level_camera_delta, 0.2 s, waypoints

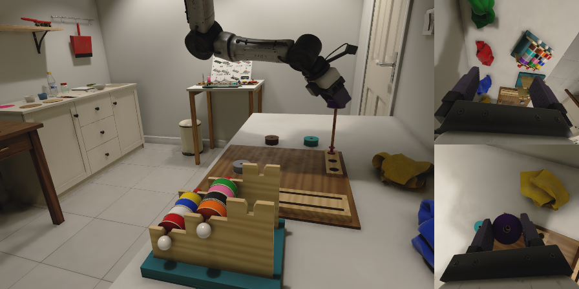R 341 163 773, 63 77 13, 20 0 -98, 51. L 138 -46 4, 0 100 0, -95 0 32, 94. Base. Camera 356, -2 35 94, 100 6 0

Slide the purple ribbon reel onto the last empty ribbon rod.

R500522500500500500497 L500500500 B500500500
